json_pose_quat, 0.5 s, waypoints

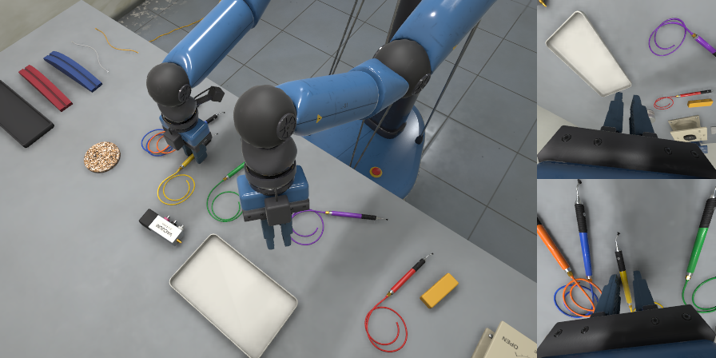R 675 -36 812, -1 -1 -100, -21 98 0, 25. L 698 277 956, 18 30 -94, -87 49 -1, 16. Camera 826 429 1518, -29 -38 -88, -76 65 -3
{"right": {"position": [0.675, -0.036, 0.812], "rotation": [0.005, 0.107, -0.994, 0.002], "gripper": 0.025}, "left": {"position": [0.698, 0.277, 0.956], "rotation": [0.157, -0.497, 0.849, 0.087], "gripper": 0.016}}

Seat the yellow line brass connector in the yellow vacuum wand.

{"right": {"position": [0.675, -0.036, 0.827]}, "left": {"gripper": 0.040}}
